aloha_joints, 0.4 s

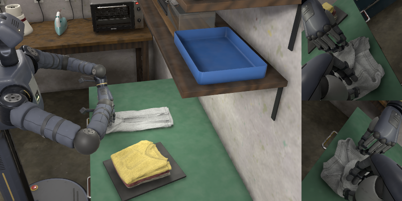R joints 79 39 -98 114 83 -43 -12, 414 -21 843, 0 0 -100, 8 100 0, 15, tips 15 32 124, 21 62 125, 4 61 125, -12 62 122, -28 64 110. L joints 41 49 -53 116 80 -68 -31, 419 117 838, 0 0 -100, -10 99 0, 9, tips 15 -34 124, 21 -58 125, 4 -59 126, -13 -54 121, -28 -56 109. Torso joints 653. Base. Camera 387 -1309 1856, 17 81 -56, 98 -22 -2
[0.722, 0.851, -0.924, 2.029, 1.400, -1.183, -0.548, 0.10, 0.015, -0.034, 0.124, 0.021, -0.058, 0.125, 0.004, -0.059, 0.126, -0.013, -0.054, 0.121, -0.028, -0.056, 0.109, 1.378, 0.683, -1.718, 1.994, 1.448, -0.755, -0.213, 0.15, 0.015, 0.032, 0.124, 0.021, 0.062, 0.125, 0.004, 0.061, 0.125, -0.012, 0.062, 0.122, -0.028, 0.064, 0.110, 0.653, 0.000, 0.000, 0.000]

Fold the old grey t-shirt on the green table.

[0.718, 0.850, -0.924, 2.031, 1.397, -1.183, -0.546, 0.14, 0.015, -0.032, 0.125, 0.021, -0.061, 0.126, 0.004, -0.061, 0.126, -0.013, -0.062, 0.121, -0.028, -0.064, 0.109, 1.376, 0.682, -1.718, 1.992, 1.447, -0.754, -0.214, 0.15, 0.015, 0.032, 0.124, 0.021, 0.062, 0.125, 0.004, 0.061, 0.125, -0.012, 0.061, 0.122, -0.028, 0.064, 0.110, 0.699, 0.000, 0.000, 0.000]
